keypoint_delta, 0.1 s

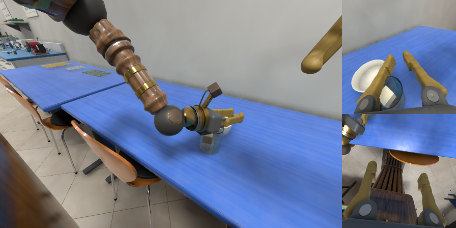R 191 27 108, 0 100 0, 73 0 -68, 100. L 184 215 335, 91 18 38, 40 -12 -91, 20. Camera 366, -1 53 85, 100 1 0

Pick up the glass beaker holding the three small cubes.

R500500500500500500500500500 L484505424497501539423502586
